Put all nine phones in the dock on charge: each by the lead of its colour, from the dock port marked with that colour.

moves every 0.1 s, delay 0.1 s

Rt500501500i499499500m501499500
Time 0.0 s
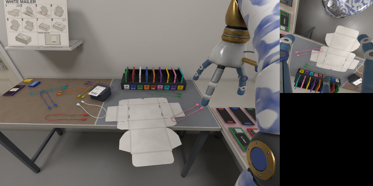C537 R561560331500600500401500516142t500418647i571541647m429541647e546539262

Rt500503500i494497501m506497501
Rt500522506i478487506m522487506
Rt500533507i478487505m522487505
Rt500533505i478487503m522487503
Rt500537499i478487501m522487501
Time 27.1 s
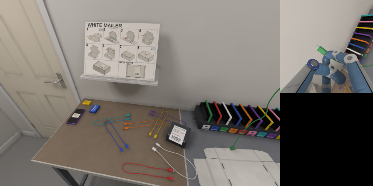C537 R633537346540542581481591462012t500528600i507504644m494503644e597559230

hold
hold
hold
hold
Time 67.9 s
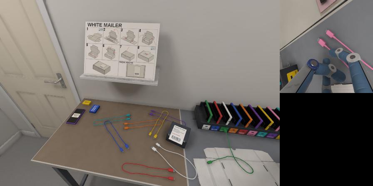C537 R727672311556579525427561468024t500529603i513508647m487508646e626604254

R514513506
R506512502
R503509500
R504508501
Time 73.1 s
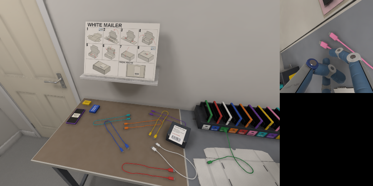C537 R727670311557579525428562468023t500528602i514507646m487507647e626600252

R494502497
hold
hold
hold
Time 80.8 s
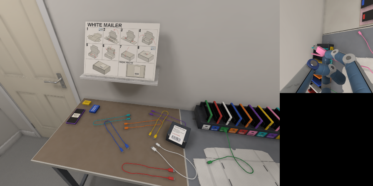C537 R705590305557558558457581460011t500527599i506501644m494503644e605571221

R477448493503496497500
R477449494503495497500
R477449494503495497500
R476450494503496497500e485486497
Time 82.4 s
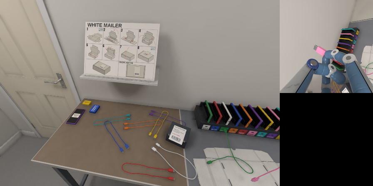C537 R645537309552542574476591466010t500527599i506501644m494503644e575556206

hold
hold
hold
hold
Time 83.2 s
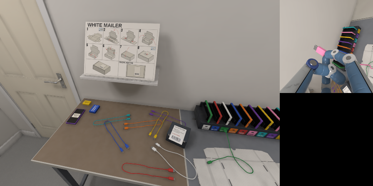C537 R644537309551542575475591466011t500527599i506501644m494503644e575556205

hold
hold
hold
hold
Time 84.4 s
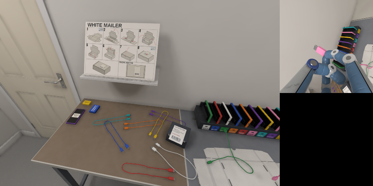C537 R644537309551542575475591466010t500527599i506501644m494503644e575556205

hold
hold
hold
hold
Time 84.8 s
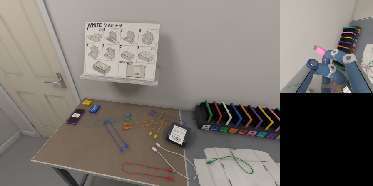C537 R644537309551542575475591466011t500527599i506501644m494503644e575556205

hold
hold
hold
hold
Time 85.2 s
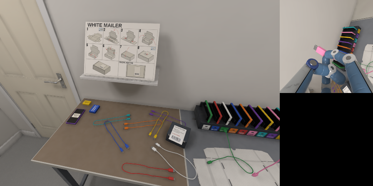C537 R644537309551542575475591466010t500527599i506501644m494503644e575556205

hold
hold
hold
hold
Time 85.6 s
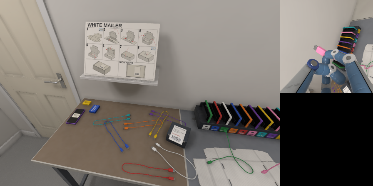C537 R644537309551542575475591466010t500527599i506501644m494503644e575556205

hold
hold
hold
hold
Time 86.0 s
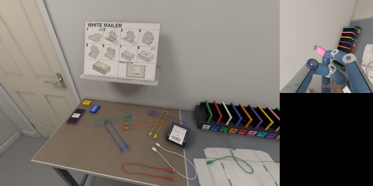C537 R644537309551542575475591466011t500527599i506501644m494503644e575556205

hold
hold
hold
hold
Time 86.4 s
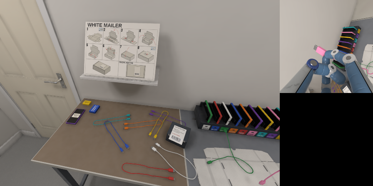C537 R644537309551542575475591466010t500527599i506501644m494503644e575556205

hold
hold
hold
hold
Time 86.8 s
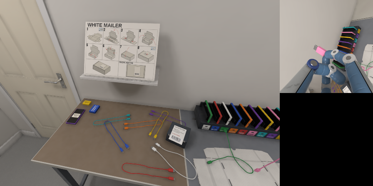C537 R644537309551542575475591466011t500527599i506501644m494503644e575556205

hold
hold
hold
hold
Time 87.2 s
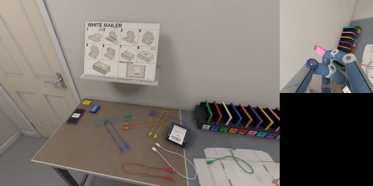C537 R644537309551542575475591466010t500527599i506501644m494503644e575556205

hold
hold
R496503500
R493508499e501506492
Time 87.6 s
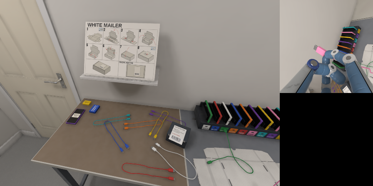C537 R644537309551542575475591466010t500527599i506501644m494503644e575556205

R487514497500499500500e502511486
R483520496
R480524494499499500500
R481526493499499501500e496515479
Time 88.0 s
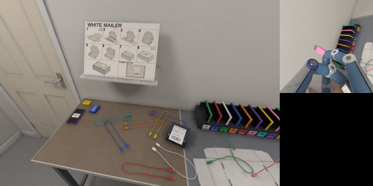C537 R637545307551542575476591465011t500527599i506501644m494503644e573561198

R490525490e504517482
R501521488498500502500e505514488
R511517487496502502500e504508494
R519515486496503503500e504504498
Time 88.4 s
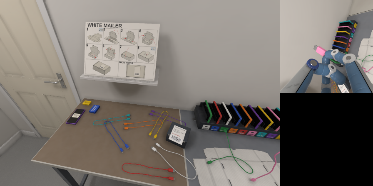C537 R635554303551544574475590464010t500527599i506501644m494503644e574567192

R524514485496504503500
R526514483496504503500
R527514482495505504500
R530516480494505505500
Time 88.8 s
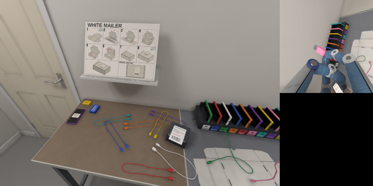C537 R646561296552551569469586460011t500527599i506501644m494503644e577568192

R534518479492505506500
R536519477492505507500
R537520477492505507500
R536520477492505507500
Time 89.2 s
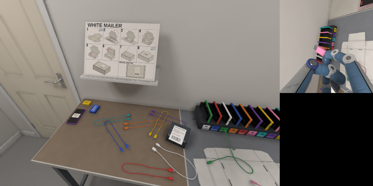C537 R660569286551562559458578454011t500527599i506501644m494503644e583569195

R533523480491503507500
R528527484491500506500e516502512
R519535491492495505500
R510541498493491504500
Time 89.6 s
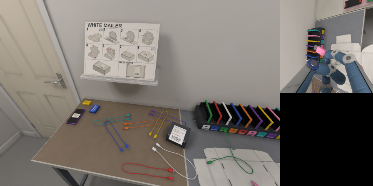C537 R673580278545574550450567446010t500527599i506501644m494503644e590571200

R504547504493486504500
R500550508493483503500
R498553510494482503500
R498552510494483504500e517521502
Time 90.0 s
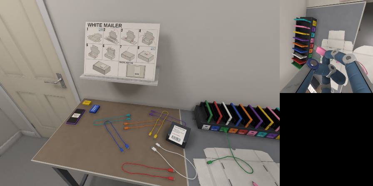C537 R674601280530581550460559429011t500527599i506501644m494503644e599581199

R498550512494484504500e517517507
R499547516495485503500
R500541523496489502500
R502536530497494502500
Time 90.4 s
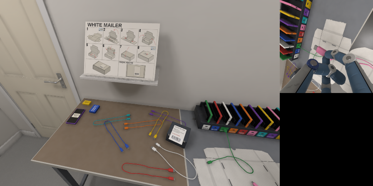C537 R673622286514586549475551418010t500527599i506501644m494503644e607588203

R503530536
R504526541
R504524543
R504524543499501500500
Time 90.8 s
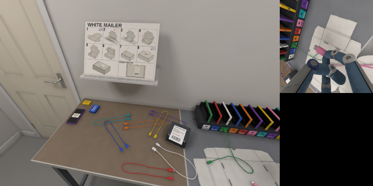C537 R674637305511587548478549416010t500527599i506501644m494503644e615592214

R504525543499502500500
R504525544
R505524543
R505524542500502499500
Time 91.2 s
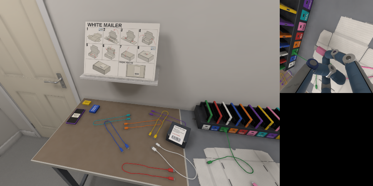C537 R676647321511588546476548415010t500527599i506501644m494503644e622595228

R505524542
R504524543500502500500
R505523539
R505520535
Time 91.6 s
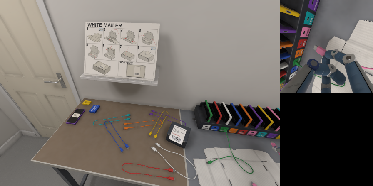C537 R677657339511588546475547415010t500527599i506501644m494503644e626601245

R504517529500501499500
R504516524
R503513519
R503510516
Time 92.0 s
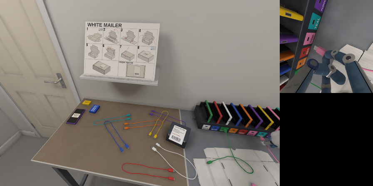C537 R679665351512588545474547415010t500527599i506501644m494503644e626606256

R502507511
R501505507
R501502503
hold
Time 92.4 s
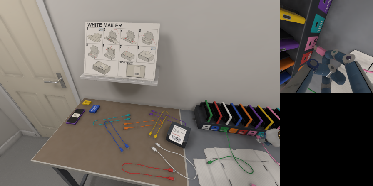C537 R680668355512588545474547416010t500527599i506501644m494503644e626608260

hold
hold
hold
hold
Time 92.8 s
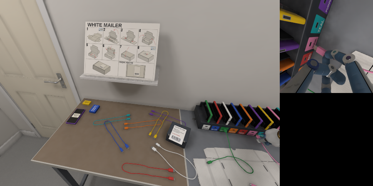C537 R680668355512588545474547416010t500527599i506501644m494503644e626608260

hold
hold
hold
hold
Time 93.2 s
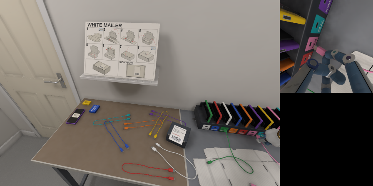C537 R680668355512588545474547416010t500527599i506501644m494503644e626608260

hold
hold
hold
hold
